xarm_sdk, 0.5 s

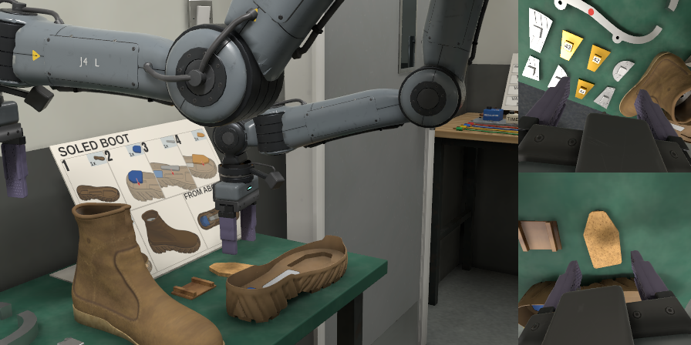R 451 -259 67, 0 0 -100, -6 -100 0, 72. L 612 192 262, 0 0 -100, 0 -100 0, 94. Base. Camera -3 812 473, 35 -91 -23, -94 -35 -2
right.set_servo_cartesian([450.6, -259.0, 66.8, 180.0, 0.2, -3.5])
right.set_gripper_position(651)
left.set_servo_cartesian([612.1, 192.0, 261.5, 180.0, 0.0, 0.0])
left.set_gripper_position(850)
base.move(0.0, 0.0, 0.0)

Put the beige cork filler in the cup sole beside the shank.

right.set_servo_cartesian([450.6, -259.0, 35.6, 180.0, 0.2, -3.4])
left.set_servo_cartesian([612.1, 192.0, 261.6, 180.0, 0.0, 0.0])
base.move(-0.2, -0.1, 0.0)
